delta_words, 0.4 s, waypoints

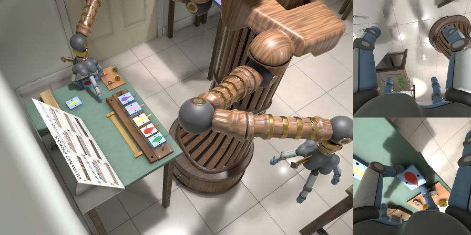R -401 1363 1137, 0 100 0, 83 0 56, 66, tips 0 -43 178, 144 0 160, 0 43 178, -144 0 159. L 514 1038 484, 0 100 0, -95 0 32, 195, tips 0 110 179, 110 0 179, 0 -110 179, -110 0 179. Camera 1383, 5 83 56, 100 -6 0

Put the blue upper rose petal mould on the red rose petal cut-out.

R up 24 close 15t500502499i493500506m500498499r505500504 L tipaway 0
